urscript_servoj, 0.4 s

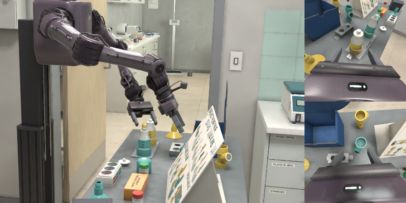R joints 71 46 -90 95 -52 -33 -57, 591 -182 1005, 50 3 -87, 6 -100 0, 75. L joints 27 57 -81 110 2 -5 -136, 407 42 947, 46 -73 -50, -83 -55 3, 82. Torso joints 890. Base. Camera 750 -1809 1471, -16 96 -22, 98 18 3
servoj([1.2435, 0.7959, -1.5684, 1.6525, -0.9102, -0.5800, -0.9901]) # right
rq_move(82) # right
servoj([0.4669, 0.9992, -1.4156, 1.9239, 0.0436, -0.0886, -2.3776]) # left
rq_move(65) # left
set_torso([0.890])
set_base([0.000, 0.000, 0.0000])

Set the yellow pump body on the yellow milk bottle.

servoj([1.2597, 0.6302, -1.5602, 1.2837, -0.8073, -0.4949, -1.1316]) # right
servoj([0.4668, 0.9596, -1.4280, 1.8514, 0.0651, 0.0289, -2.4414]) # left
